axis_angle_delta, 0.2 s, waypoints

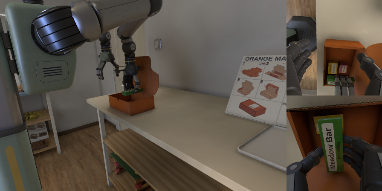R 475 49 117, 1 1 -100, 1 100 1, 35, tips 0 -29 145, 23 24 147, 0 24 147, -23 24 147. L 431 236 192, 0 0 -100, 100 0 0, 95, tips 0 57 145, 23 -56 146, 0 -56 147, -23 -56 147. Base. Camera -67 -784 326, 57 78 -24, 79 -61 -7

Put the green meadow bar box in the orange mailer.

right position: 0.0 0.0 0.0; gripper: 2.0; thumb: 0.0 0.9 -0.2; index: 0.0 -0.5 -0.1; middle: 0.0 -0.5 -0.1; ring: 0.0 -0.5 -0.1
left position: 0.0 0.0 0.0; rotation: 0.92 -0.25 -0.30 0.1; thumb: 0.0 0.0 0.0; index: 0.0 0.0 0.0; middle: 0.0 0.0 0.0; ring: 0.0 -0.1 0.0
base: 0.2 8.8 -0.3
